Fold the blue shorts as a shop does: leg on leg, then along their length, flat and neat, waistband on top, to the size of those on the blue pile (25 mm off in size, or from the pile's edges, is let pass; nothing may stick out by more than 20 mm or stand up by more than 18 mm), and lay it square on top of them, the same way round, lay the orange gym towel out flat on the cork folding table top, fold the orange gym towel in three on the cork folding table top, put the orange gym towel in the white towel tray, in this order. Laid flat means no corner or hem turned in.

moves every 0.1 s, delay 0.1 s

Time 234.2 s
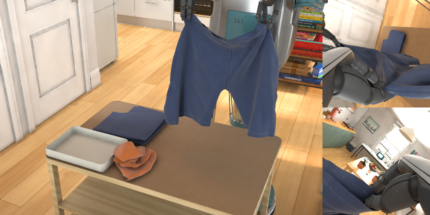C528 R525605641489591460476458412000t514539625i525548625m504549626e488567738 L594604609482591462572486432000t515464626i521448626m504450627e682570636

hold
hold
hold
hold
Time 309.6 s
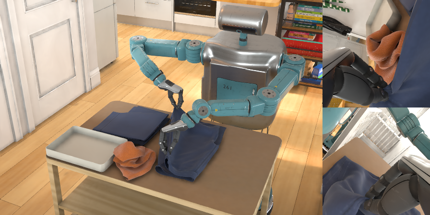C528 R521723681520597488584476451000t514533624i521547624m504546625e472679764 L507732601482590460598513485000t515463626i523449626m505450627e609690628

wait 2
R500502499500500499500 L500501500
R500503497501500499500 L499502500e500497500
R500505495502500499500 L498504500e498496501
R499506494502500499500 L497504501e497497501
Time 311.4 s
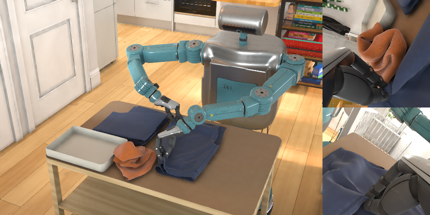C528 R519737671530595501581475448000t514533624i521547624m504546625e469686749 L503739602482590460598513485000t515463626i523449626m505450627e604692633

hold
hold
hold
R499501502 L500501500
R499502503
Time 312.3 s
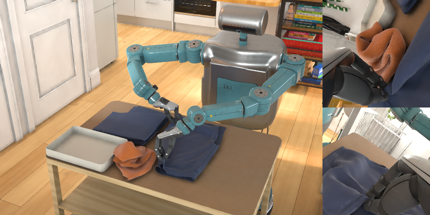C528 R518739672532595501581473448000t514534624i521547624m504546625e469686751 L502740602482590460598513485000t515463626i523449626m505450627e603692634

R497506511499501499500 L497503500
R497505511499500499500 L498503500
R496505511498500499500 L498503500
R497505511497500499500 L498503500
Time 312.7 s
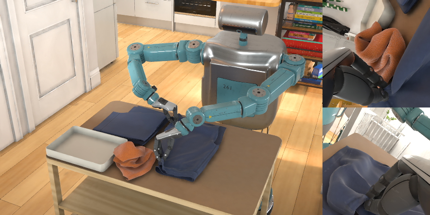C528 R517741676533594499580472448000t514534624i521547624m504546625e470686754 L501741602482590460598513485000t515463626i523449626m505450627e602692635

R497505512497500500500 L498503500
R497504511497500500500 L498503499
R497503510497500500500 L498503500
R497502509498500500500 L499502500
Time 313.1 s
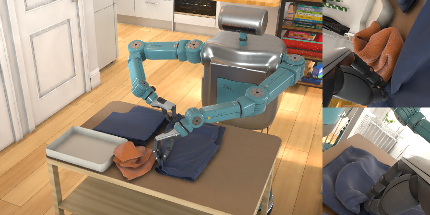C528 R515743681533594494580468449000t514534624i521547624m504546625e471683761 L500743602482590460598513485000t515463626i523449626m505450627e600693637

R498502507498500500500
R499502505 L500501499
hold
hold
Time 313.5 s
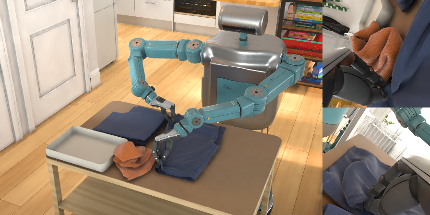C528 R514744684533594492580467450000t514534624i521547624m504546625e472682763 L500743602482590460598513485000t515463626i523449626m505450627e599693638

hold
hold
R500497499
R500495498
R501492497501500500500
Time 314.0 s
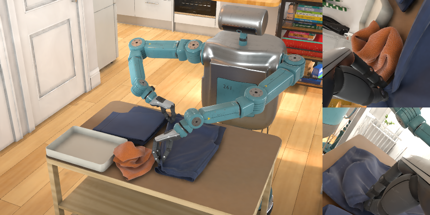C528 R514743684533594492580467450000t514534624i521547624m504546625e472682763 L500743602482590460598513485000t515463626i523449626m505450627e599693637

R501490496
R501488493502500501500
R501487490502500501500
R500490487503500501500
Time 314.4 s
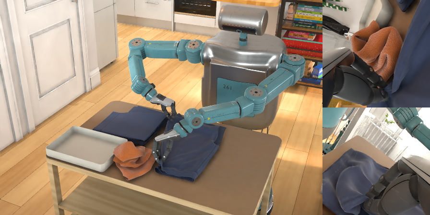C528 R515739682533594494580469449000t514534624i521547624m504546625e471682762 L500743602482590460598513485000t515463626i523449626m505450627e599693637

R498494485503500501500
R497497483503499500500
R496500483502500500500
R496502483502500501500e497502481
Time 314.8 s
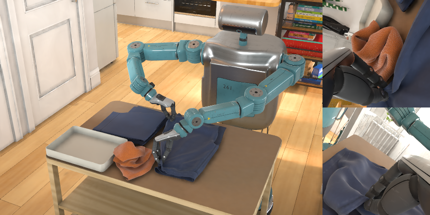C528 R514737675532595499581472448000t514534624i521547624m504546625e470684756 L500743602482590460598513485000t515463626i523449626m505450627e599693637

R496502483
R496502483502500501500
R496504484502500501500
R496506485501500502500
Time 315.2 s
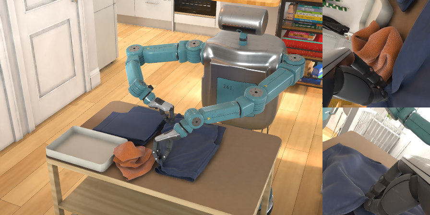C528 R512738667531595502581475447000t514534624i521547624m504546625e469686746 L500743602482590460598513485000t515463626i523449626m505450627e599693638

R496509486501500502500
R497509489501500502500
R497509492
R498507495500500501500
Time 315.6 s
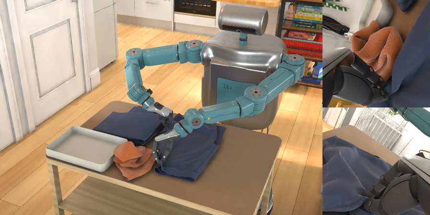C528 R511741663529596503582477447000t514534624i521547624m504546625e469688741 L500743602482590460598513485000t515463626i523449626m505450627e599693638

R498505496500500501500
R500503498
hold
hold
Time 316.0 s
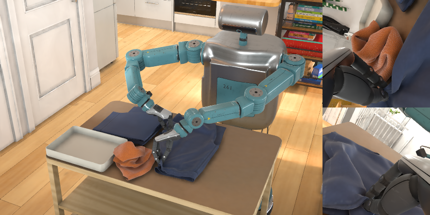C528 R510743662528596503582478447000t514534624i521547624m504546625e469689739 L500743602482590460598513485000t515463626i523449626m505450627e599693638

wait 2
R500500500501500499500
R500499500503500499500
R500498501504500498500
R500498502505500497500
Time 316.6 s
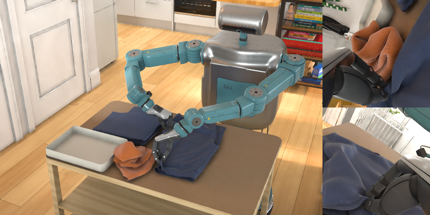C528 R510743662529596505582478447000t514534624i521547624m504546625e469689739 L500743602482590460598513485000t515463626i523449626m505450627e599693638

R500498503507500497500
R500498504509500496500
R501498506509500496500
R502499508508500496500
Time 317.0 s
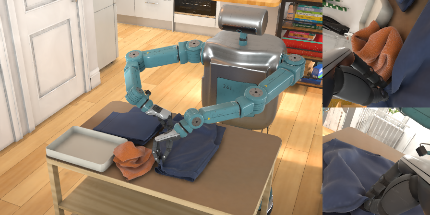C528 R510742664533593514581480445000t514534624i521547624m504546625e469690737 L500743602482590460598513485000t515463626i523449626m505450627e599693638

R502500511505500497500
R503500513
R503500514501500499500
R503500515501500499500
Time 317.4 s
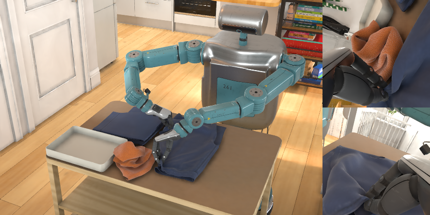C528 R512741668537590521580480443000t514534624i521547624m504546625e469690738 L500743602482590460598513485000t515463626i523449626m505450627e599693638

R502501515501500499500
R503500515501500499500
R503500514500500499500
R503500515498500500500
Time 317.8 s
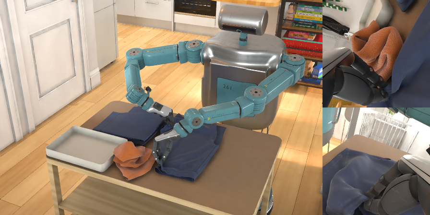C528 R513741675539590522580480443000t514534624i521547624m504546625e469688745 L500743602482590460598513485000t515463626i523449626m505450627e599693638

R503501516495500501500
R502502515493500502500
R502503513494500502500
R502502511495500502500
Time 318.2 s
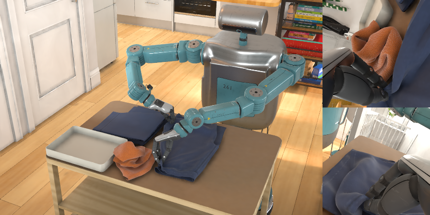C528 R514742681537591516580478444000t514534624i521547624m504546625e469687752 L500743602482590460598513485000t515463626i523449626m505450627e599693638

R501502509496500501500
R501502507497500501500
hold
hold
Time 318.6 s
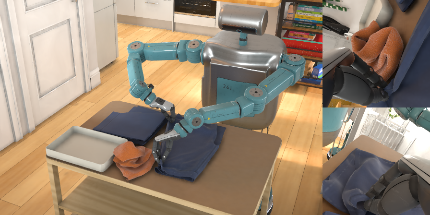C528 R515743684535593510580476445000t514534624i521547624m504546625e470685757 L500743602482590460598513485000t515463626i523449626m505450627e599693638

hold
R500497500
R501494500500500501500
R503490499499500502500
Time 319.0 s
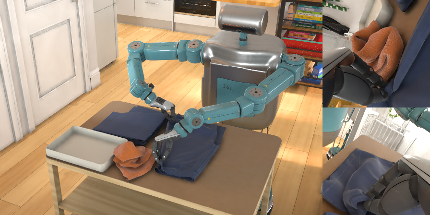C528 R515742684535593510580476445000t514534624i521547624m504546625e470685757 L500743602482590460598513485000t515463626i523449626m505450627e599693638

R504487499498500502500
R506484497497500503500
R507482495497500504500
R508482493496499505500
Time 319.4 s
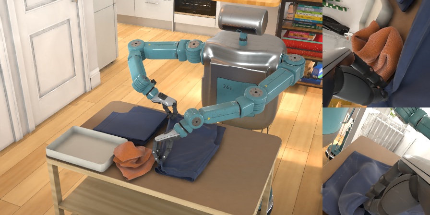C528 R516736683531595507581478446000t514534624i521547624m504546625e470683759 L500743602482590460598513485000t515463626i523449626m505450627e599693638

R509484491496499505500
R511490487497499505500
R511496483498500506500
R510500481499500505500e496501478
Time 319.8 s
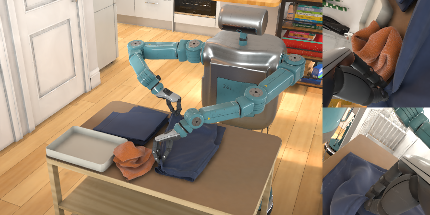C528 R520731679523597503584482448000t514534624i521547624m504546625e470683756 L500743602482590460598513485000t515463626i523449626m505450627e599693638

R507502480499499504500
R503505480500499504500
R501507480501500503500
R499510481500500502500
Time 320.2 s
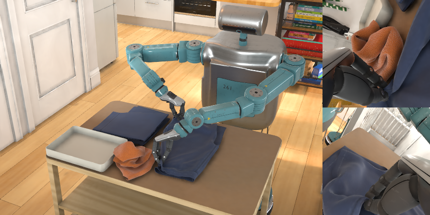C528 R522733670517599503585487449000t514534624i521547624m504546625e468684746 L500743602482590460598513485000t515463626i523449626m505450627e599693637

R498512483500500502500
R497514485
R497515485500500501500
R498514488500500501500
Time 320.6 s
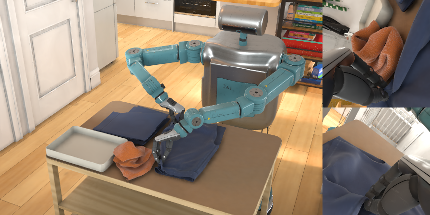C528 R521738663515599504585489449000t514534624i521547624m504546625e469686738 L500743602482590460598513485000t515463626i523449626m505450627e599693637

R498512491
R498509493500500501500
R499506495
R499503498
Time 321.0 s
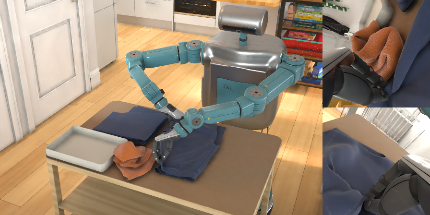C528 R521742659514599504586490449000t514534624i521547624m504546625e469689734 L500743602482590460598513485000t515463626i523449626m505450627e599693637

R500501500
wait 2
Rm500496498
Rt502509497i500499499m500502499
Rt501499499i501512501m500514500
